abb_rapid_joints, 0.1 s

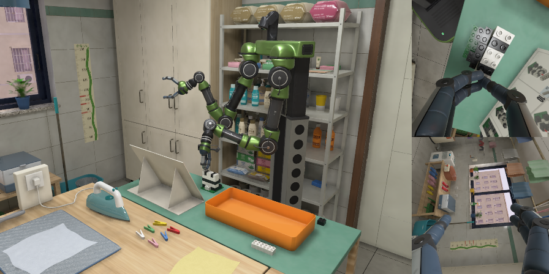R joints 14 17 139 0 -106 0, 608 -355 515, 97 -25 0, 0 0 100, 106, tips 0 -63 146, 12 61 147, -12 61 147. L joints -26 0 111 -40 -100 -111, 458 115 122, 0 0 -100, 59 81 -1, 0, tips 0 5 143, 12 -3 142, -12 -3 142. Torso joints 672. Base. Camera 895 1832 840, -24 -93 -29, -97 25 0
T_ROB_R: MoveAbsJ [14.3,17.1,139.2,0.1,-106.0,-0.1], vmax, fine, tool0;
T_ROB_R: g_MoveTo 106.4;
T_ROB_R: Set_thumb [0.0,-62.6,145.8];
T_ROB_R: Set_index [11.5,60.9,146.5];
T_ROB_R: Set_middle [-11.5,61.0,146.6];
T_ROB_L: MoveAbsJ [-25.8,0.1,110.8,-39.7,-99.7,-111.0], vmax, fine, tool0;
T_ROB_L: g_MoveTo 0.0;
T_ROB_L: Set_thumb [0.0,4.6,142.9];
T_ROB_L: Set_index [11.5,-2.7,141.6];
T_ROB_L: Set_middle [-11.5,-2.8,141.6];
Set_torso [672.3];
Set_base [0.0,0.0,0.0];

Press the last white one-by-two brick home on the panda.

T_ROB_R: MoveAbsJ [14.2,17.2,139.1,0.0,-106.0,-0.1], vmax, fine, tool0;
T_ROB_R: g_MoveTo 106.3;
T_ROB_R: Set_thumb [0.0,-62.5,145.9];
T_ROB_R: Set_index [11.5,60.8,146.5];
T_ROB_R: Set_middle [-11.5,60.8,146.6];
T_ROB_L: MoveAbsJ [-25.8,-0.2,109.7,-39.5,-98.7,-110.2], vmax, fine, tool0;
T_ROB_L: Set_thumb [0.0,0.5,141.6];
T_ROB_L: Set_index [11.5,1.6,139.4];
T_ROB_L: Set_middle [-11.5,1.6,139.2];
